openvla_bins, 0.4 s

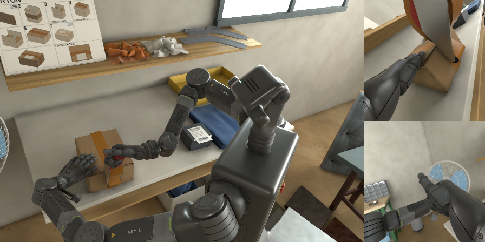R -229 163 956, -50 75 -43, -80 -59 -10, 0, tips 68 94 80, 22 44 72, 5 40 69, -11 40 71, -29 47 81. L -393 240 1216, 4 47 88, -33 84 -43, 30, tips 55 -104 74, 27 -144 97, 5 -153 102, -17 -144 98, -40 -123 85. Base. Camera 1805, 10 -80 -60

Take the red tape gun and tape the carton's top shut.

128 128 128 128 127 127 0 128 128 128 128 128 128 128 128 128 128 128 128 128 128 128 128 128 128 128 128 128 70 128 128 128 128 128 127 128 128 128 128 129 129 128 128 128 128 128 128
